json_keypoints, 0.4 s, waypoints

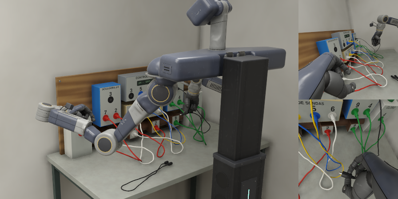R 470 -206 190, -14 35 -93, 74 -58 -33, 0, tips 18 36 106, 19 57 107, 7 45 62, -10 42 56, -22 42 51. L 478 325 243, -11 -67 -74, -58 64 -50, 12, tips 15 -27 124, 15 -66 125, 7 -44 74, -10 -40 66, -21 -39 59. Base. Camera -968 939 769, 81 -52 -26, -54 -84 1
{"right": {"points": [486.3, -247.6, 300.9, 462.5, -200.0, 192.9, 477.4, -211.7, 186.3], "thumb": [17.5, 35.9, 105.6], "index": [18.8, 57.0, 107.5], "middle": [6.7, 44.9, 62.3], "ring": [-10.0, 42.4, 56.1], "little": [-21.7, 41.7, 51.1]}, "left": {"points": [490.5, 405.4, 331.6, 468.3, 335.6, 235.2, 487.1, 314.8, 251.3], "thumb": [15.3, -27.3, 124.1], "index": [15.2, -65.8, 125.3], "middle": [6.6, -43.6, 74.0], "ring": [-9.7, -39.9, 66.3], "little": [-21.5, -38.8, 59.4]}, "base": [0.0, 0.0, 0.000]}

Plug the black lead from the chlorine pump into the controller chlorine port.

{"right": {"points": [533.3, -255.2, 348.9, 547.1, -199.5, 243.1, 555.3, -216.7, 237.0], "thumb": [21.5, 63.2, 84.6], "index": [24.6, 30.5, 85.3], "ring": [-10.4, 41.9, 56.6], "little": [-21.0, 40.9, 51.7]}, "left": {"points": [490.4, 405.5, 331.7, 468.2, 335.6, 235.3, 486.9, 314.8, 251.5], "thumb": [15.2, -27.6, 124.0], "index": [14.7, -65.9, 125.2], "middle": [6.5, -43.5, 73.4], "ring": [-9.7, -40.0, 65.9], "little": [-21.3, -38.8, 59.3]}}
